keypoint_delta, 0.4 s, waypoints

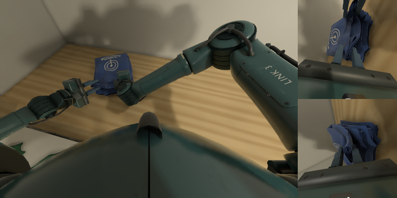R -127 391 409, -29 44 85, 9 90 -44, 24. L -247 392 363, 47 36 81, 9 89 -44, 24. Base. Head 0 54. Camera 480, 0 81 58, 100 0 0

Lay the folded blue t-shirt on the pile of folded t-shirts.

R501500496499500501499500501 L498499497500501500500501500 B500500500
